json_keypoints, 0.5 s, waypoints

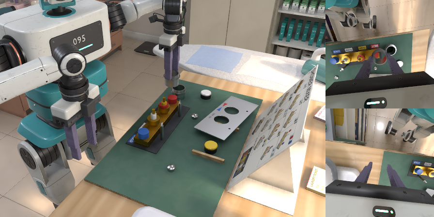R 374 -204 173, 0 -1 -100, -21 98 -1, 56. L 293 298 157, -1 1 -100, -21 98 1, 54. Base. Camera 944 -594 762, -50 65 -57, 79 62 0
{"right": {"points": [373.9, -203.6, 292.7, 381.6, -241.6, 172.9, 365.8, -166.9, 172.5]}, "left": {"points": [293.3, 296.5, 276.5, 285.0, 333.9, 157.0, 300.4, 261.9, 156.1]}, "base": [0.0, 0.0, 0.000]}

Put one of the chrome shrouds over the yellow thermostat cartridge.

{"right": {"points": [373.9, -204.0, 292.7, 381.6, -241.8, 172.8, 365.8, -167.1, 172.6]}, "left": {"points": [329.6, 202.0, 287.1, 322.7, 233.2, 167.1, 336.1, 170.9, 167.0]}}
